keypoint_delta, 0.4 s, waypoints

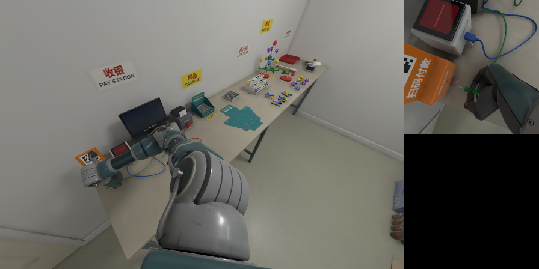R -484 688 293, -66 75 -7, 60 58 55, 1, tips 18 35 106, 19 56 108, 7 44 64, -10 43 56, -22 41 51. Base. Head -83 48. Camera 1544, 0 74 67, 100 0 0

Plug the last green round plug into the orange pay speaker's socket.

R489503513502503501497498496t501504498i501496498m500500500r500500500l501500500 B500500500
